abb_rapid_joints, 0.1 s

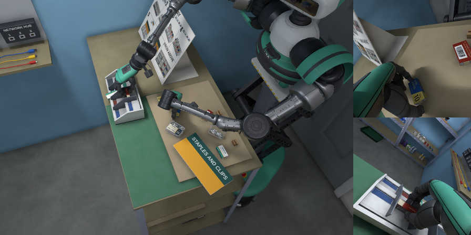R joints 107 28 -123 73 76 -43 60, 663 -155 949, 0 1 -100, 100 -3 0, 13, tips 15 33 125, 24 61 125, 7 61 126, -10 43 56, -22 42 51. L joints 67 13 -67 64 95 -84 -80, 478 -32 889, 1 1 -100, 55 84 1, 39, tips 15 -9 125, 15 -82 126, 7 -44 74, -10 -40 66, -22 -39 59. Torso joints 294. Base. Camera 756 674 1926, -21 -53 -82, -94 34 3
T_ROB_R: MoveAbsJ [106.8,28.4,-122.8,73.4,75.7,-43.0,60.0], vmax, fine, tool0;
T_ROB_R: g_MoveTo 12.5;
T_ROB_R: Set_thumb [14.6,33.1,124.5];
T_ROB_R: Set_index [23.9,60.6,125.4];
T_ROB_R: Set_middle [6.7,60.6,125.7];
T_ROB_R: Set_ring [-10.1,43.0,56.0];
T_ROB_R: Set_little [-21.9,41.7,51.1];
T_ROB_L: MoveAbsJ [67.2,12.9,-67.3,63.7,95.0,-84.2,-79.9], vmax, fine, tool0;
T_ROB_L: g_MoveTo 38.9;
T_ROB_L: Set_thumb [14.8,-9.1,124.8];
T_ROB_L: Set_index [14.9,-82.1,125.5];
T_ROB_L: Set_middle [6.5,-43.9,74.0];
T_ROB_L: Set_ring [-9.9,-40.0,65.7];
T_ROB_L: Set_little [-21.6,-38.8,59.5];
Set_torso [293.5];
Set_base [0.0,0.0,0.0];

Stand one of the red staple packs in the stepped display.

T_ROB_R: g_MoveTo 16.8;
T_ROB_R: Set_thumb [14.6,31.1,124.5];
T_ROB_R: Set_index [24.0,62.9,125.5];
T_ROB_R: Set_middle [6.7,62.8,125.8];
T_ROB_R: Set_ring [-10.2,43.3,55.8];
T_ROB_R: Set_little [-21.5,41.7,51.1];
T_ROB_L: g_MoveTo 34.7;
T_ROB_L: Set_thumb [14.8,-11.1,124.8];
T_ROB_L: Set_index [14.9,-77.1,125.5];
T_ROB_L: Set_middle [6.6,-43.9,74.1];
T_ROB_L: Set_ring [-10.0,-40.3,64.9];
T_ROB_L: Set_little [-21.4,-38.7,59.5];
Set_base [0.0,-0.2,0.0];
